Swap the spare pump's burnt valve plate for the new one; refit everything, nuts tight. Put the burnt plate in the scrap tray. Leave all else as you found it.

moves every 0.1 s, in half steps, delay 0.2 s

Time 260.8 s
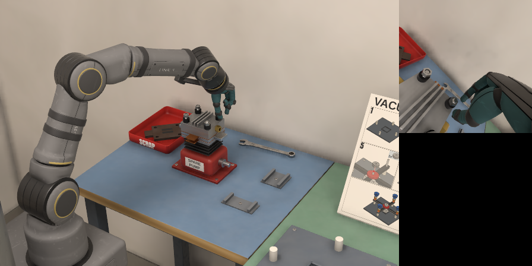C531 R508712627500600500557500582010t513523604i513553604m505537562e432650560

R474500520t503501500
R470500516
R460500494t508504500
R456500470t509507500
R473500460t509509499
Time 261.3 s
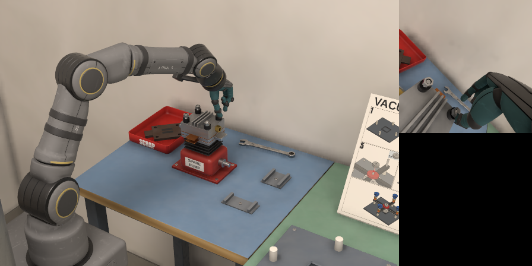C531 R505712631500600500558500582015t505518604i513555605m505537562e431650562

R496498462t503502500
R514498474t500499500
R523500479t498498500
R529500476
R532502479
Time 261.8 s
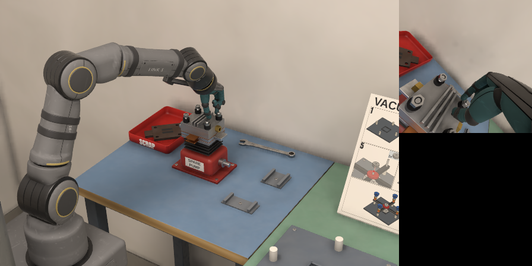C531 R500712626500600501557499582010t515524604i513557606m505537562e427647556

R539502504t499500500i499492499
R540500535i500492499
R525500546i500497499
R506500539i500501500
R487500525
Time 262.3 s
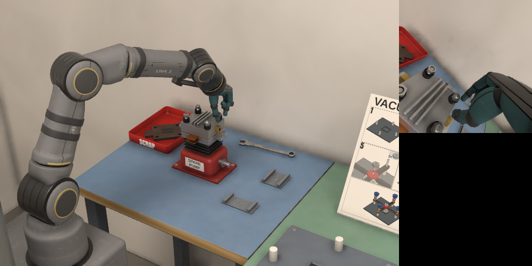C531 R506712625500600500557500582010t513523604i513555605m505537562e431649559

R480498518
R474500520
R470500516t506502501
R460500494t507503501
R454500470t509506500
